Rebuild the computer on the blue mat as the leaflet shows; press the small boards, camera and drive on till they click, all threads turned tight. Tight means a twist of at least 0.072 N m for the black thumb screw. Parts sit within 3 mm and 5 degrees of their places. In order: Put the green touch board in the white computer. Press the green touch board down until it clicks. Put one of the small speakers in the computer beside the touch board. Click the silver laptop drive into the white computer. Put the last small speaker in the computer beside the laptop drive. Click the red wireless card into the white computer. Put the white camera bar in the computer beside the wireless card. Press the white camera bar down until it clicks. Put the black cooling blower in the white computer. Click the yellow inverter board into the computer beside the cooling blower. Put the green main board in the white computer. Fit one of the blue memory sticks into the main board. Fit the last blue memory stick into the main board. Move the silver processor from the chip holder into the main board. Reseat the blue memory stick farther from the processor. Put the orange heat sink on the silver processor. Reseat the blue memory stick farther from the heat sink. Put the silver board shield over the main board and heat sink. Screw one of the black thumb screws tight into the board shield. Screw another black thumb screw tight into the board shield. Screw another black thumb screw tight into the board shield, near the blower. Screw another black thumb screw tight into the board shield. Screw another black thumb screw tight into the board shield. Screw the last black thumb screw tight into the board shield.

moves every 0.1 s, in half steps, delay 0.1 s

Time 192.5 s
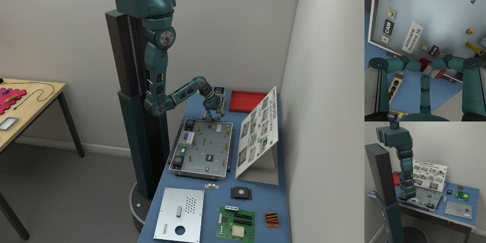C538 R533752567500600501403499524025t500482634i518511637m480511637e461701537

R499518477
R499514490
R502508499
hold
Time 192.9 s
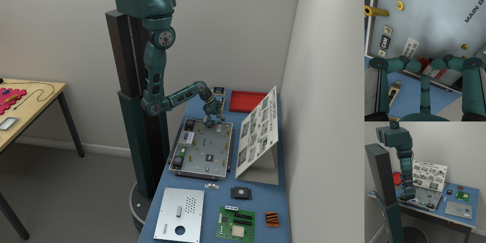C538 R533755563500600500403500523025t500482634i518511637m480511637e457701537

hold
hold
R500506500503498500500
R501512502504496499500
R500514500
